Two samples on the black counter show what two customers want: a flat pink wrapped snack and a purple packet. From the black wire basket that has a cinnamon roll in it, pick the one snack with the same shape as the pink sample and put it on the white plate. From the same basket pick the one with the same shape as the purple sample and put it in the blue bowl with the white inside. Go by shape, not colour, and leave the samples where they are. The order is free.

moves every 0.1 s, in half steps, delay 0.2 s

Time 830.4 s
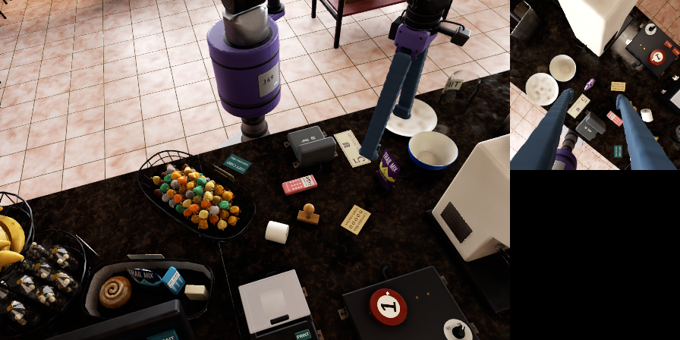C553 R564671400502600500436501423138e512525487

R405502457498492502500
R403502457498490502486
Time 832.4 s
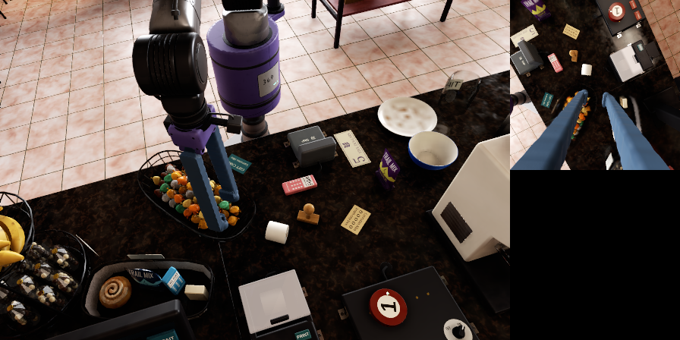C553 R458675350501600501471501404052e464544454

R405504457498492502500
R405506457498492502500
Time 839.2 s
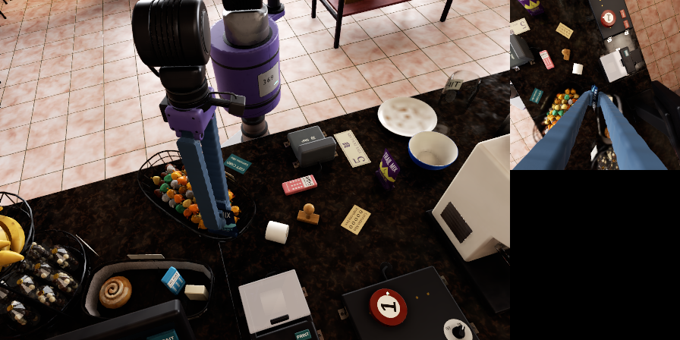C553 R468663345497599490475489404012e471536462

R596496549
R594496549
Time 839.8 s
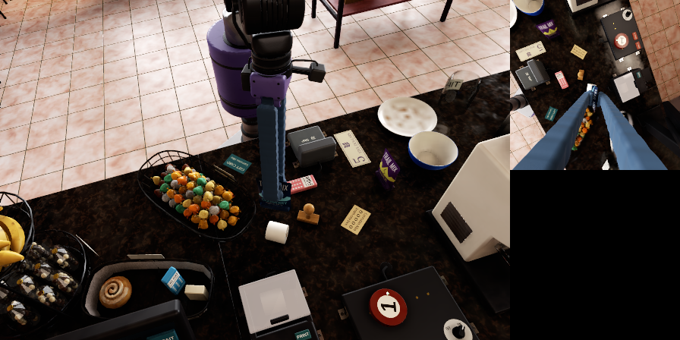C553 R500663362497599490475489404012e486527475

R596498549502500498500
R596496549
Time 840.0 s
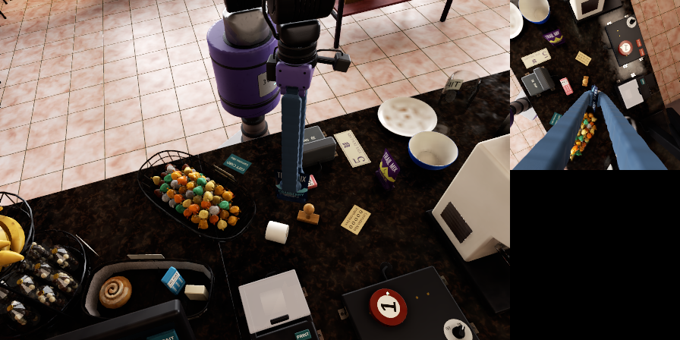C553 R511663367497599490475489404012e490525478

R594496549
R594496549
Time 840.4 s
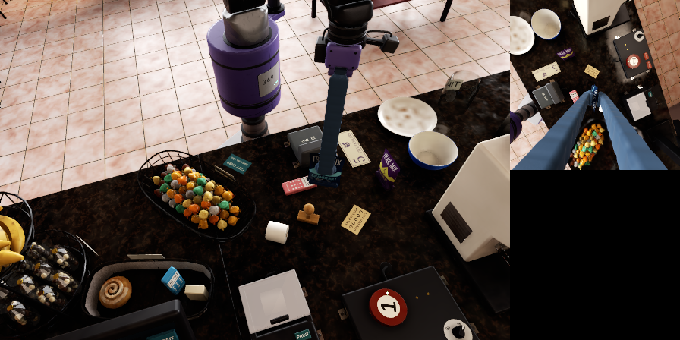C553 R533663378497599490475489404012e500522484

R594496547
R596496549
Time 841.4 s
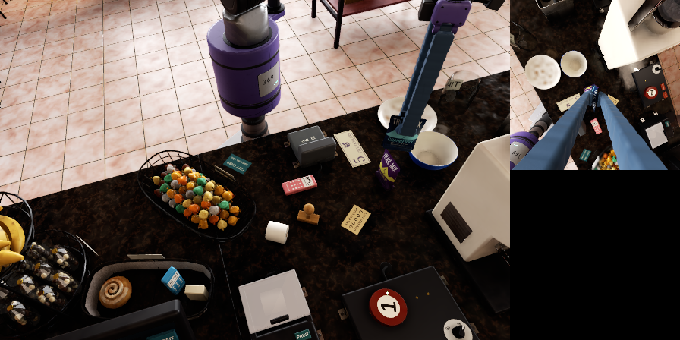C553 R586663405497599490476490404012e524525495

R594514547
R590524546
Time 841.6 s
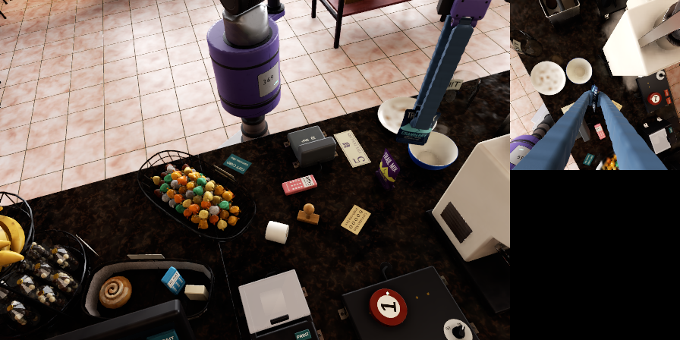C553 R597664411496599490476490403012e530527496

R581540542
R569554537
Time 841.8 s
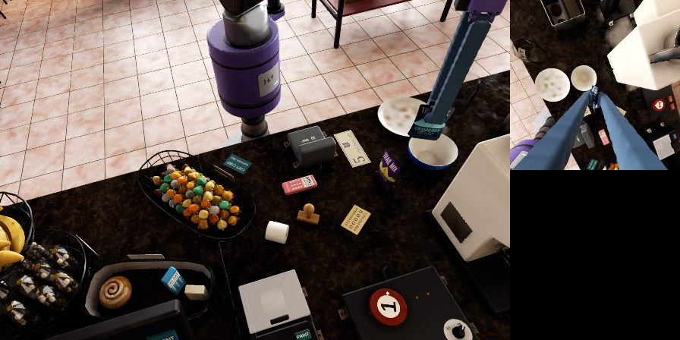C553 R607667416496599491476490403012e536530497

R548560525
R527560516
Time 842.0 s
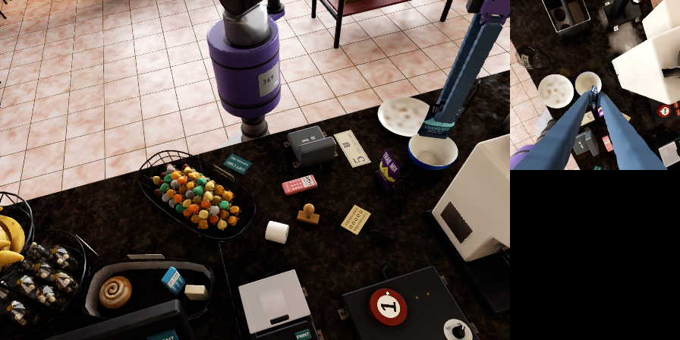C553 R615674420496600491476490403012e542533497

R511548509
R502534504
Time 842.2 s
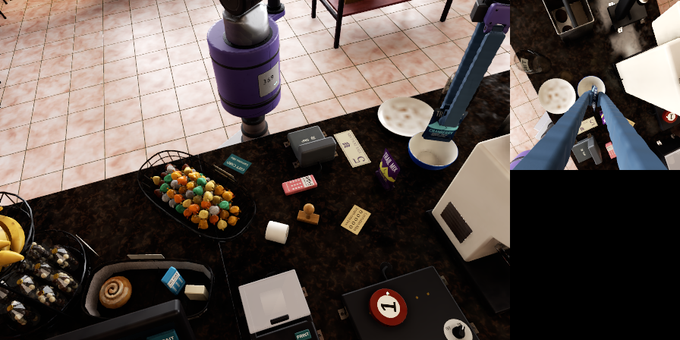C553 R619681422497600491476490403012e545536496

R500516502
hold
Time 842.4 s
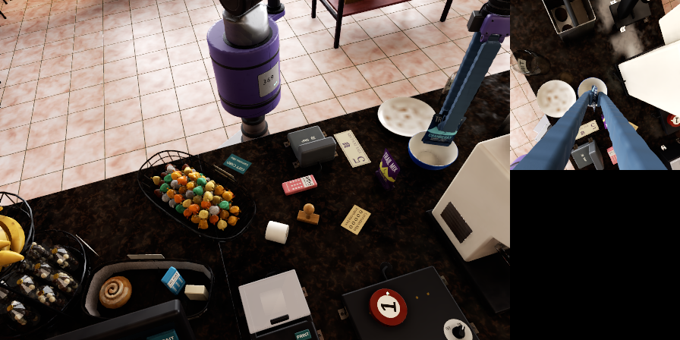C553 R619685422498600491476491403012e546537495

R498496502
hold
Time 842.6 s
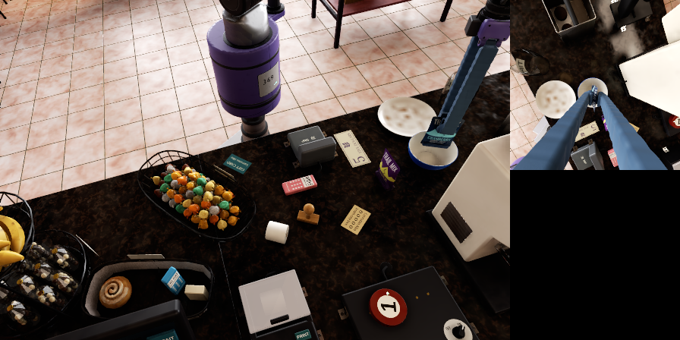C553 R620686422498600491476491403012e546537495

hold
hold
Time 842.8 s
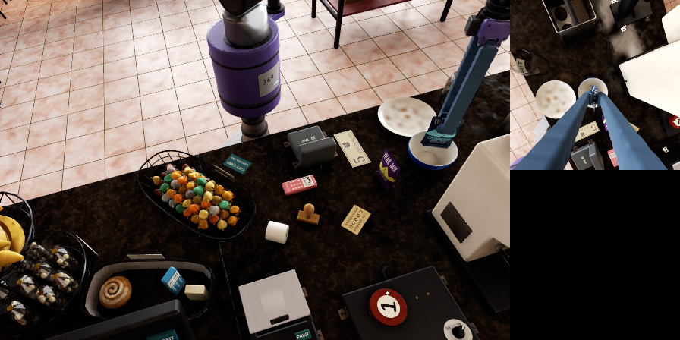C553 R619686422498600491476491403012e546537495

hold
hold
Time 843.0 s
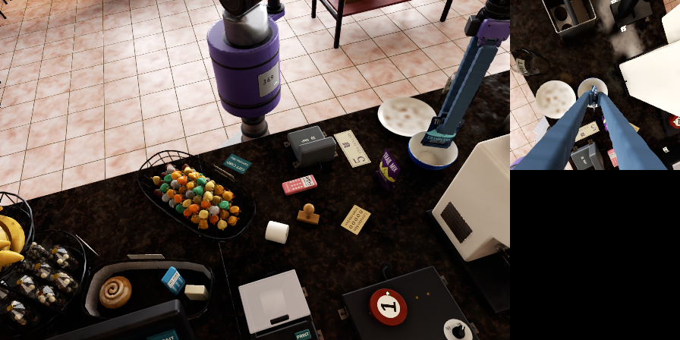C553 R619686422498600491476491403012e546537495

hold
R496514502
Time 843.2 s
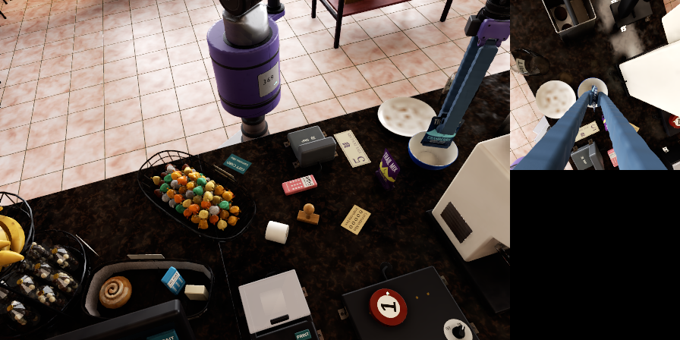C553 R619686422498600491476491403012e546537495

R496534502
R498544502
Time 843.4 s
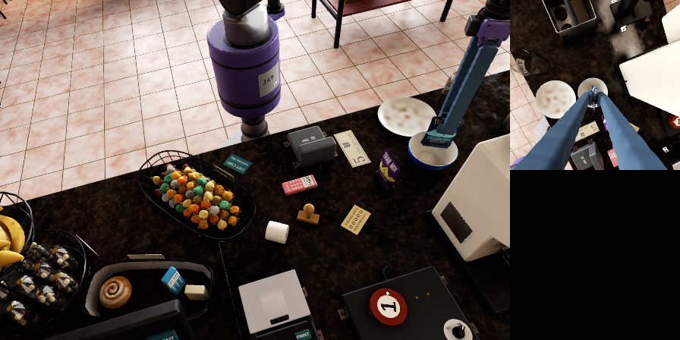C553 R619688422498600491476491403012e546537495

R498544502
R498536502
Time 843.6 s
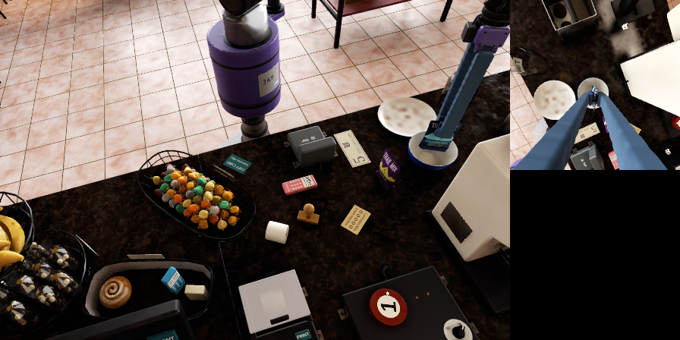C553 R619693422498600491476491403012e547539493

R498526502
R496518502
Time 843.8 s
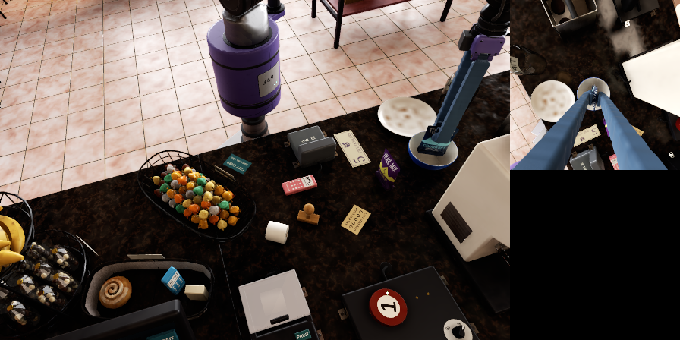C553 R619698422498600491476491403012e549540492

R498512500
R498504500
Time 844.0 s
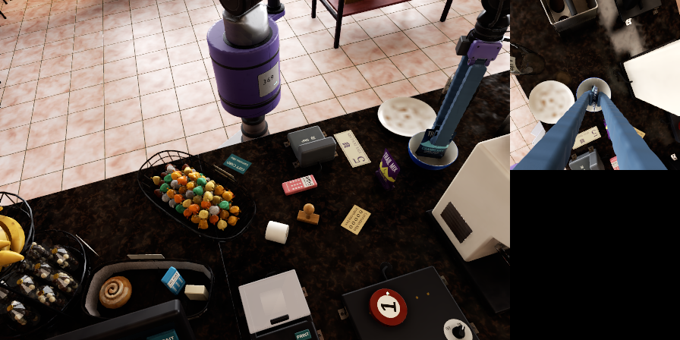C553 R619700422498600491476491403012e549541492

hold
R498496502
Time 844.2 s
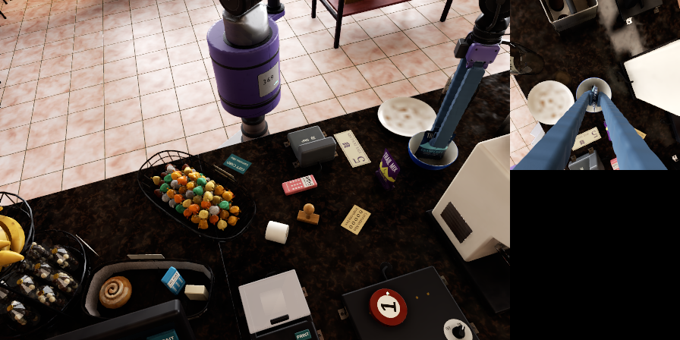C553 R619701422498600491476491403012e550542492

hold
hold
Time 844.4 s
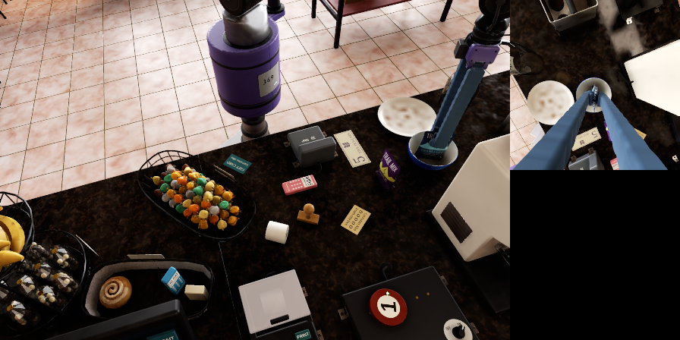C553 R619701422498600491476491403012e549541492

R498502502
R498506502
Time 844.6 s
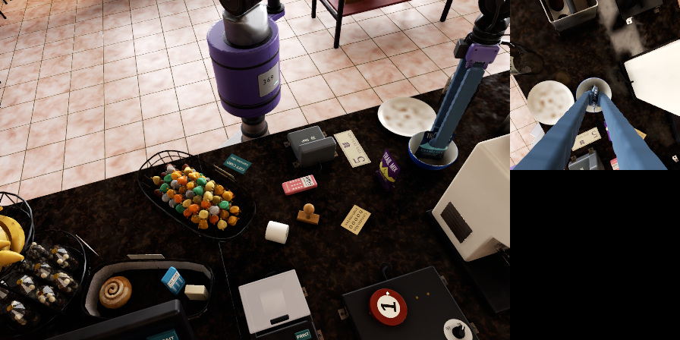C553 R619701422498600491476491403012e550541492

R498496502
hold
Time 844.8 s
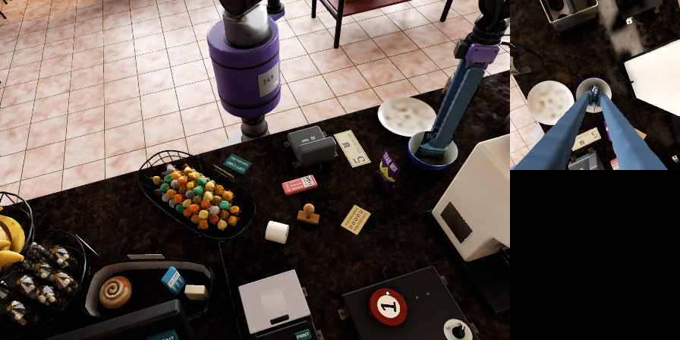C553 R619702422498600491476491403012e550542492

hold
hold
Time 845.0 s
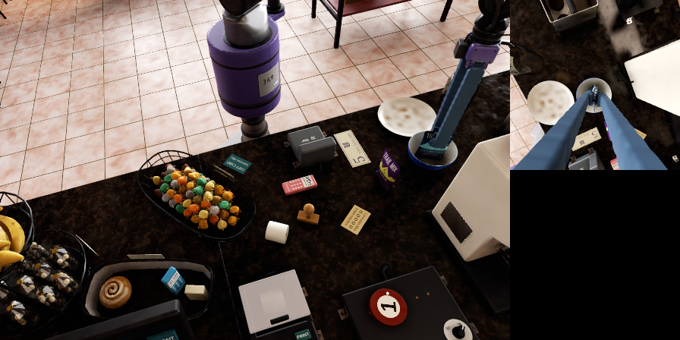C553 R619702422498600491476491403012e550541492

hold
hold
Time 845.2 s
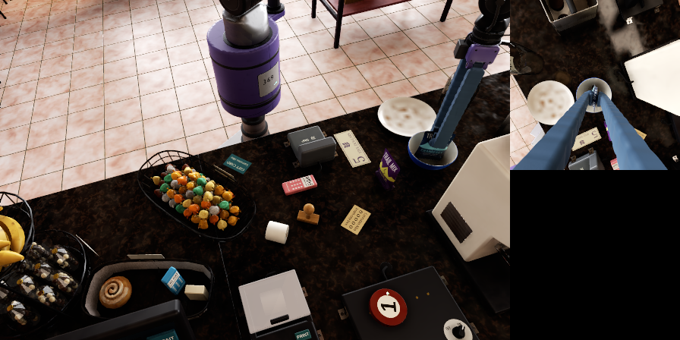C553 R619702422498600491476491403012e550542492

R498496502500500500539
hold
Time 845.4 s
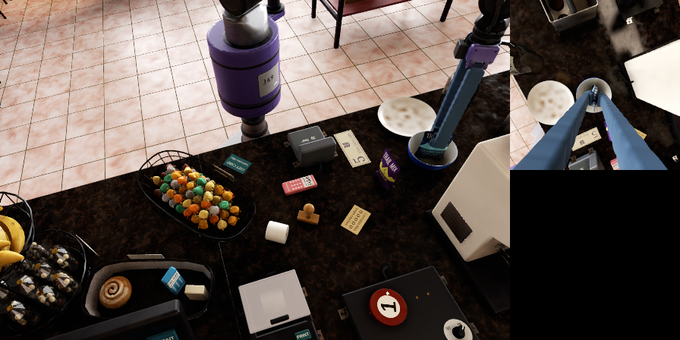C553 R619702422498600491476491403012e550542492

hold
R500496500
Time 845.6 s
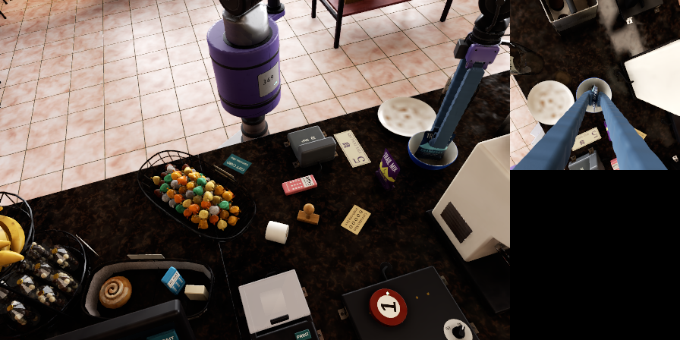C553 R619702422498600491476491403031e550542492

hold
hold
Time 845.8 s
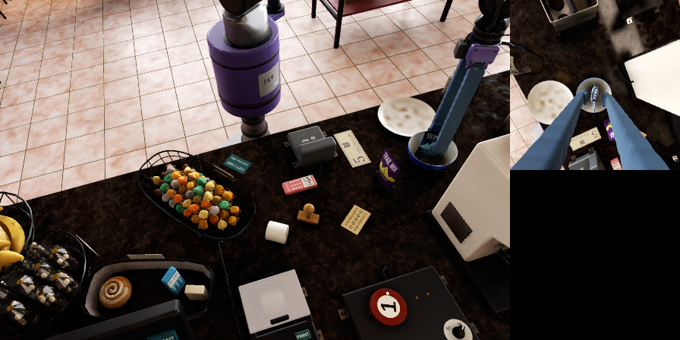C553 R619701422498600491476491403051e550542492

hold
hold
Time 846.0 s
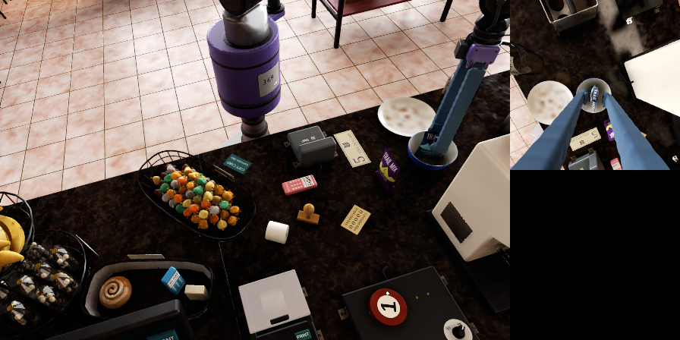C553 R619702422498600491476491403051e550542492

R498474502
R496450500
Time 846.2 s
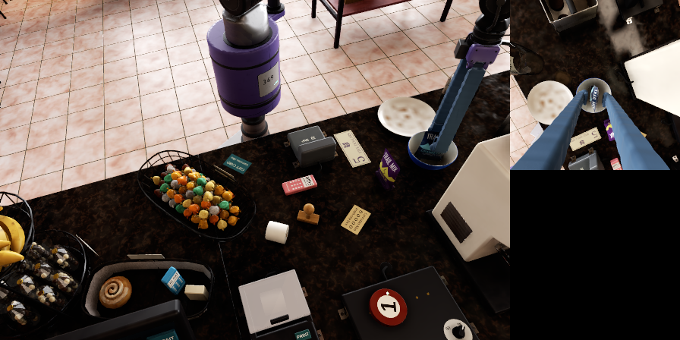C553 R619701422498600491476491403051e550542492

R488426499
R477416492
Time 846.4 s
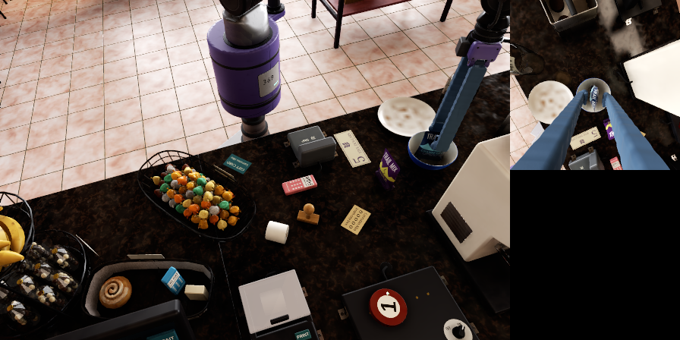C553 R619696422498600491476491403051e548540493

R454422477
R429438465500502500500
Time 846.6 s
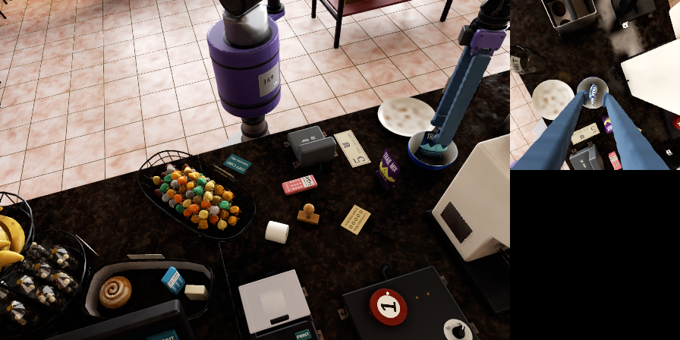C553 R617688421498600491476491403051e544536495

R413458458500508500500
R407470457500512502500
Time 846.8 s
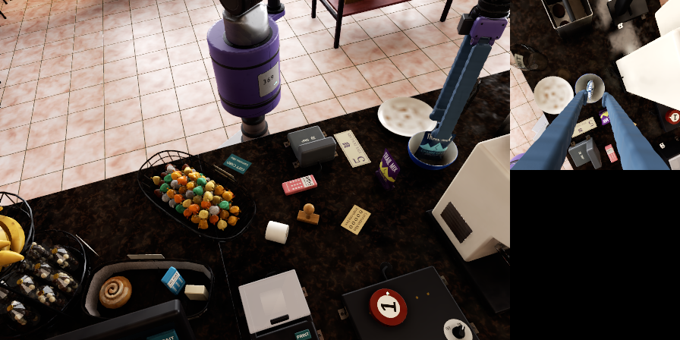C553 R609681417499600491475491404051e538532495

R406480455500516502500
R406488453500520502500
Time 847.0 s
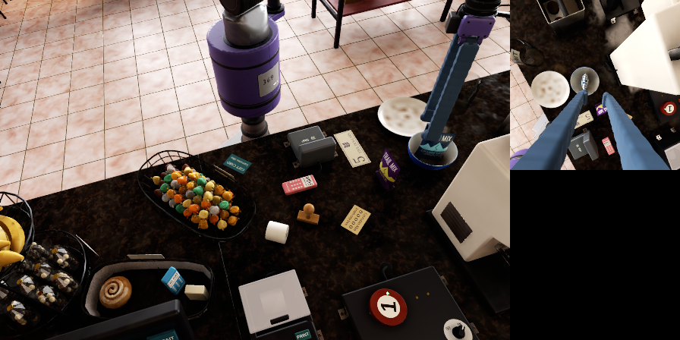C553 R599678412499600491471491405051e532529493

R404492455500522502500
R404494455500524500500
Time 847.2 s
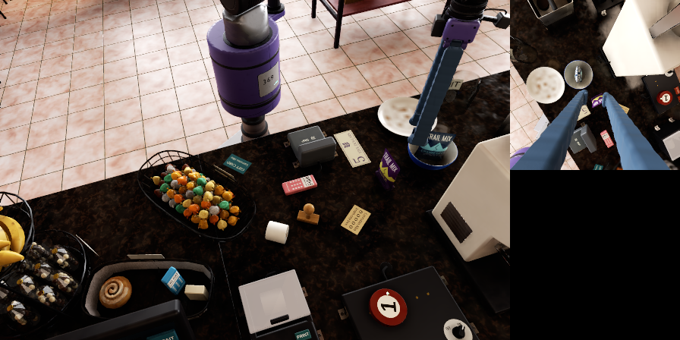C553 R589677406498600492464492407051e527528491

R404496455500524500500
R404498455500526502497
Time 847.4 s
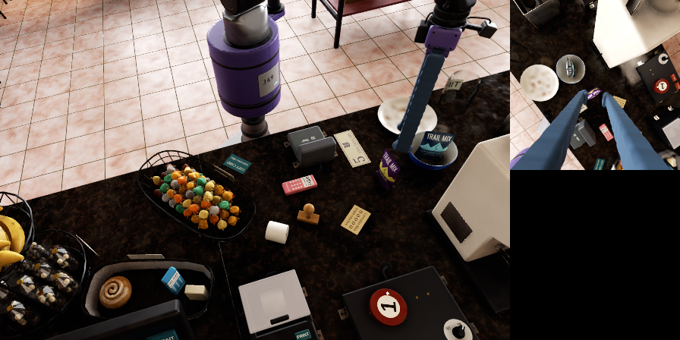C553 R579676401498600492456492411051e522527489

R406498455498528502500
R406496455498528502500
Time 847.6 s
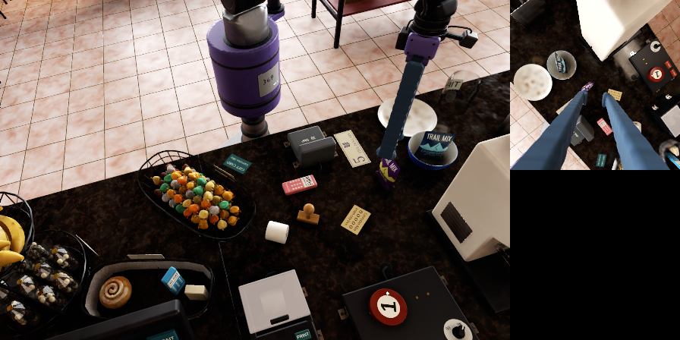C553 R568676396498600493447493416049e517526486

R402494455500530502500
R404496453500532500500
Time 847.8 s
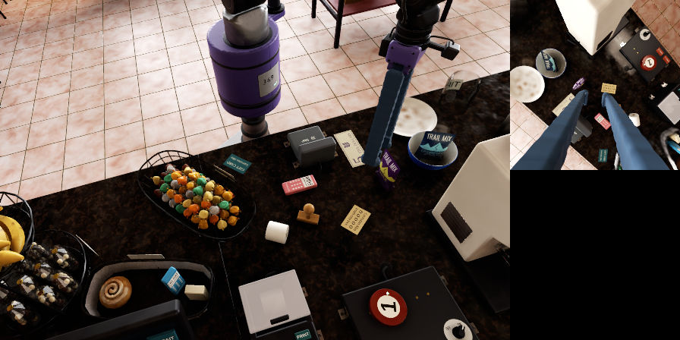C553 R558676391498600493438493422048e512526484

R406500453500532500500
R404498455500532502500
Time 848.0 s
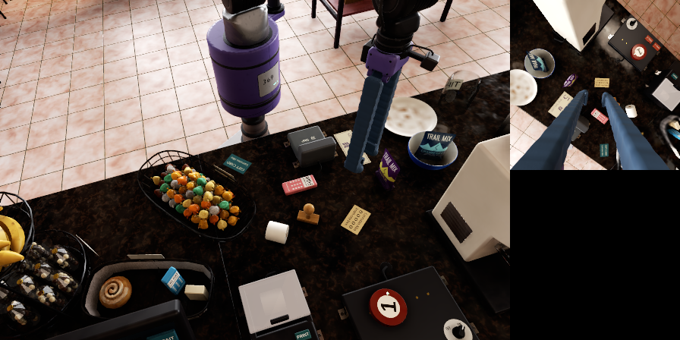C553 R547676385498600494429495430048e507527481

R404496453498534502500
R406496453498534502497
